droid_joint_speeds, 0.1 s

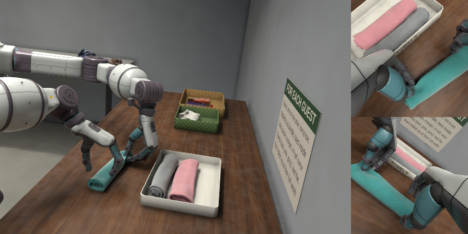R joints 135 48 -105 117 53 -68 78, 763 -134 862, 5 -1 -100, 100 1 5, 63, tips 21 17 153, 30 100 155, 5 100 155. L joints 121 25 -85 73 91 -85 36, 818 28 838, -59 0 -81, -78 26 57, 0, tips 22 -47 153, 30 -68 154, 6 -67 153. Torso joints 297. Base. Camera 1093 -1069 1402, -10 94 -33, 99 14 9

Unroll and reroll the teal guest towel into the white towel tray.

[-0.02, -0.03, -0.15, 0.00, -0.15, 0.09, 0.14, 0.47, 0.000, 0.000, 0.000, 0.000, 0.000, 0.000, 0.000, 0.000, 0.000, 0.03, 0.02, 0.01, 0.03, 0.01, -0.02, 0.02, 1.00, 0.000, 0.000, 0.000, 0.000, 0.000, 0.000, 0.000, 0.000, 0.000, -0.018, 0.000, 0.000, 0.00]
